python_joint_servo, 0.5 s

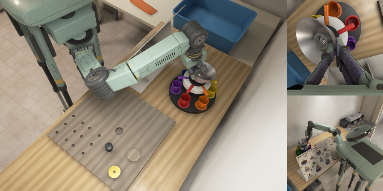R joints 23 113 -69 88 -68 97 92, 682 269 1073, 8 22 -97, -30 -92 -23, 3. Torso joints 605. Base. Camera 958 -302 1826, -37 37 -85, 67 74 4
arm.servo_j([0.395, 1.968, -1.200, 1.541, -1.179, 1.691, 1.609])
arm.gripper.move(0.003)
torso.move(0.605)
base.move(0.000, 0.000, 0.000)

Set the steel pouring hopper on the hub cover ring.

arm.servo_j([0.466, 1.925, -1.161, 1.626, -1.190, 1.625, 1.623])
arm.gripper.move(0.000)
